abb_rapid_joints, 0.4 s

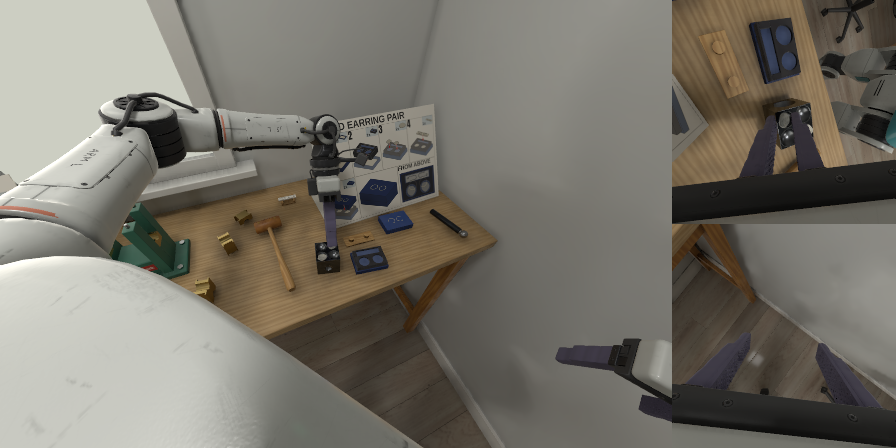R joints 71 74 -77 135 -117 83 71, 402 -298 101, 34 -5 -94, -16 -99 0, 94. L joints 89 45 -102 78 -64 86 -22, 451 231 75, -34 -27 -90, -71 -55 43, 22. Torso joints 406. Base. Head 30 47. Camera 139 40 524, 59 34 -73, 50 -87 0
T_ROB_R: MoveAbsJ [70.9,74.2,-77.4,134.9,-116.5,82.6,70.5], vmax, fine, tool0;
T_ROB_R: g_MoveTo 93.6;
T_ROB_L: MoveAbsJ [88.9,44.9,-101.8,78.4,-63.8,86.4,-22.3], vmax, fine, tool0;
T_ROB_L: g_MoveTo 21.7;
Set_torso [405.7];
Set_base [0.0,0.0,0.0];
Set_head [29.7,47.0];

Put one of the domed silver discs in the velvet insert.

T_ROB_L: MoveAbsJ [88.9,44.9,-101.8,78.7,-63.9,86.3,-22.0], vmax, fine, tool0;
T_ROB_L: g_MoveTo 14.1;
Set_head [29.6,47.0];
